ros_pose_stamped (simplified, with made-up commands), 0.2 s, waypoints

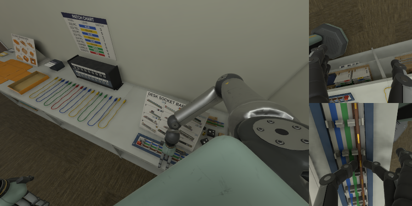R 287 -233 27, -8 9 -99, -59 80 12, 9, tips 0 -14 144, 23 78 145, 0 13 146, -23 85 143. L 401 382 210, -1 -1 -100, 96 26 -1, 126, tips 0 76 145, 23 -74 147, 0 -74 147, -23 -74 147. Base. Head -30 50. Camera 121 -38 840, 56 -32 -77, -50 -87 0
right_pose: {position: {x: 0.2868, y: -0.2327, z: 0.0272}, orientation: {x: 0.311, y: -0.949, z: -0.053, w: 0.024}}
right_gripper: {position: 0.0092}
right_thumb: {thumb_x: 0.0000, thumb_y: -0.0143, thumb_z: 0.1442}
right_index: {index_x: 0.0230, index_y: 0.0782, index_z: 0.1447}
right_middle: {middle_x: 0.0000, middle_y: 0.0126, middle_z: 0.1460}
right_ring: {ring_x: -0.0230, ring_y: 0.0846, ring_z: 0.1428}
left_pose: {position: {x: 0.4009, y: 0.3823, z: 0.2103}, orientation: {x: 0.606, y: 0.795, z: -0.006, w: 0.001}}
left_gripper: {position: 0.1261}
left_thumb: {thumb_x: 0.0000, thumb_y: 0.0757, thumb_z: 0.1449}
left_index: {index_x: 0.0230, index_y: -0.0740, index_z: 0.1466}
left_middle: {middle_x: 0.0000, middle_y: -0.0740, middle_z: 0.1466}
left_ring: {ring_x: -0.0230, ring_y: -0.0740, ring_z: 0.1466}
base: {forward: 0.0000, left: 0.0000, turn_left: 0.000}
head: {pan: -0.524, tilt: 0.871}

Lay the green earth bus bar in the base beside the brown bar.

right_pose: {position: {x: 0.2868, y: -0.2327, z: 0.0352}, orientation: {x: 0.307, y: -0.950, z: -0.050, w: 0.021}}
right_gripper: {position: 0.0137}
right_thumb: {thumb_x: 0.0000, thumb_y: -0.0183, thumb_z: 0.1442}
right_index: {index_x: 0.0230, index_y: 0.0952, index_z: 0.1357}
right_middle: {middle_x: 0.0000, middle_y: 0.0166, middle_z: 0.1460}
right_ring: {ring_x: -0.0230, ring_y: 0.0986, ring_z: 0.1328}
left_pose: {position: {x: 0.4010, y: 0.3821, z: 0.2104}, orientation: {x: 0.607, y: 0.795, z: -0.001, w: 0.000}}
left_index: {index_x: 0.0230, index_y: -0.0741, index_z: 0.1465}
left_middle: {middle_x: 0.0000, middle_y: -0.0741, middle_z: 0.1465}
left_ring: {ring_x: -0.0230, ring_y: -0.0741, ring_z: 0.1465}
base: {forward: 0.0001, left: -0.0001, turn_left: 0.000}
head: {pan: -0.518, tilt: 0.870}
